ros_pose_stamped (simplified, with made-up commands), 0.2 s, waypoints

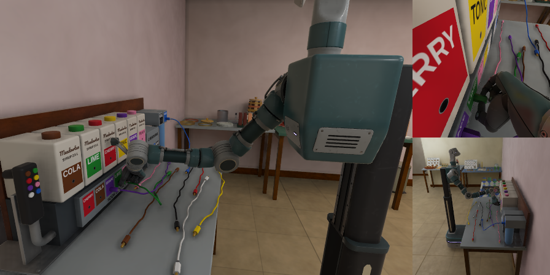R 682 -230 877, 53 9 -84, -6 -99 -14, 2, tips 15 34 106, 18 59 108, 6 45 63, -10 43 56, -22 42 51. Base. Camera 260 577 1290, 10 -97 -23, -99 -11 3
pose: {position: {x: 0.6820, y: -0.2295, z: 0.8766}, orientation: {x: -0.958, y: 0.050, z: -0.275, w: 0.061}}
gripper: {position: 0.0023}
thumb: {thumb_x: 0.0147, thumb_y: 0.0344, thumb_z: 0.1057}
index: {index_x: 0.0184, index_y: 0.0586, index_z: 0.1081}
middle: {middle_x: 0.0065, middle_y: 0.0448, middle_z: 0.0632}
ring: {ring_x: -0.0098, ring_y: 0.0430, ring_z: 0.0559}
little: {little_x: -0.0218, little_y: 0.0416, little_z: 0.0510}
base: {forward: 0.0000, left: 0.0000, turn_left: 0.000}

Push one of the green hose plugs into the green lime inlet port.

pose: {position: {x: 0.6808, y: -0.2296, z: 0.8792}, orientation: {x: -0.958, y: 0.048, z: -0.275, w: 0.061}}
gripper: {position: 0.0085}
thumb: {thumb_x: 0.0168, thumb_y: 0.0264, thumb_z: 0.1067}
index: {index_x: 0.0174, index_y: 0.0676, index_z: 0.1071}
middle: {middle_x: 0.0065, middle_y: 0.0418, middle_z: 0.0722}
ring: {ring_x: -0.0098, ring_y: 0.0420, ring_z: 0.0619}
little: {little_x: -0.0209, little_y: 0.0396, little_z: 0.0580}
base: {forward: 0.0004, left: 0.0000, turn_left: 0.001}
